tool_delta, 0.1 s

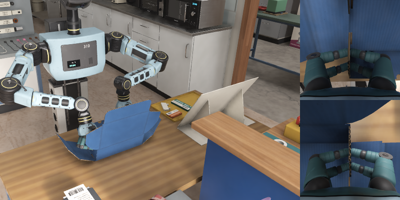R -232 855 1145, 24 91 -34, -82 0 -57, 0, tips 19 -6 107, 19 6 107, -19 7 107, -19 -6 107. L -101 848 1386, 6 100 -7, -83 1 -56, 0, tips 19 5 107, 19 -7 107, -19 -7 107, -19 6 107. Base. Camera 890, 2 45 89, 100 -3 0

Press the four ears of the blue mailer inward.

R500501503500500500500t500508494i500486486m500488491r500512491 L510501505499475499500t500492494i500513490m500513489r500488489 B500500500
